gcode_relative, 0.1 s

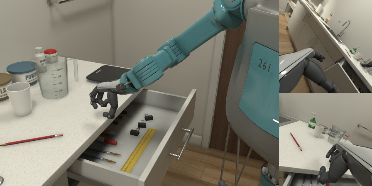R 478 -315 191, 37 0 -93, 37 -92 15, 21, tips 16 21 107, 17 71 108, 6 44 74. L 323 53 129, 14 -98 -16, -95 -18 27, 96, tips 15 12 123, 21 -106 124, 4 -106 125. Camera 643 434 650, -33 -83 -46, -93 37 1

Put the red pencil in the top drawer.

T1 G91 G1 X24.0 Y0.7 Z-1.9 A1.1 B0.0 C-3.7 S16.5
T1 M100 (thumb) -0.9 -4.0 1.2
T1 M100 (index) -1.0 5.0 1.2
T1 M100 (middle) 0.0 -0.1 3.2
